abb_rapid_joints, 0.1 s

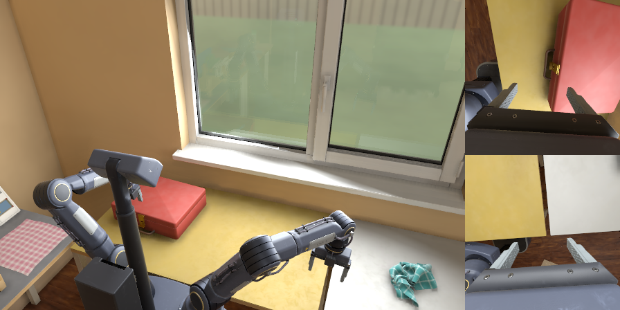R joints -65 -15 -100 84 -26 85 -36, 278 -541 204, 0 10 -99, 1 -99 -10, 99. L joints -3 -10 -8 116 -22 65 90, 333 307 193, 15 0 -99, 99 -3 15, 102. Torso joints 419. Base. Camera -674 -630 1245, 78 35 -52, 39 -92 -3
T_ROB_R: MoveAbsJ [-65.2,-14.6,-99.5,84.0,-26.1,85.1,-35.7], vmax, fine, tool0;
T_ROB_R: g_MoveTo 99.4;
T_ROB_L: MoveAbsJ [-3.5,-10.3,-7.8,116.2,-22.4,65.1,90.2], vmax, fine, tool0;
T_ROB_L: g_MoveTo 101.8;
Set_torso [419.1];
Set_base [0.0,0.0,0.0];

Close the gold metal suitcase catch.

T_ROB_R: MoveAbsJ [-65.5,-14.9,-99.7,83.9,-26.3,85.2,-35.6], vmax, fine, tool0;
T_ROB_R: g_MoveTo 109.5;
T_ROB_L: MoveAbsJ [-4.3,-9.2,-6.0,112.4,-21.9,72.0,91.4], vmax, fine, tool0;
T_ROB_L: g_MoveTo 109.8;
Set_base [0.1,0.0,0.0];
